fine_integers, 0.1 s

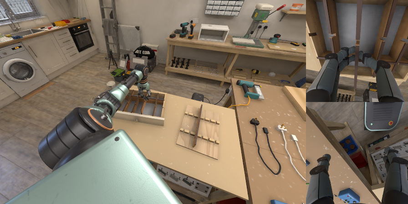R 237 -263 61, 1 -7 -100, -1 100 -7, 126, tips 0 -75 146, 12 74 147, -12 74 147. L 487 592 112, 3 -4 -100, -61 79 -5, 2, tips 0 10 145, 12 -9 147, -12 -9 147. Base. Head 49 45. Camera 106 63 721, 46 53 -71, 75 -66 0
23670,-26303,6117,-157,31248,-1156,12610,0,-7489,14558,1151,7363,14674,-1151,7363,14674,48745,59185,11159,-10159,29550,-765,191,0,1006,14505,1151,-899,14677,-1152,-890,14679,0,0,0,8535,7890

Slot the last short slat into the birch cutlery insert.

23646,-26290,6128,-157,31254,-1138,12610,0,-7487,14559,1151,7360,14675,-1152,7360,14675,48768,59161,9968,-10161,29547,-766,0,0,-1100,13320,1151,816,13845,-1152,821,13847,1,-1,2,8533,7890
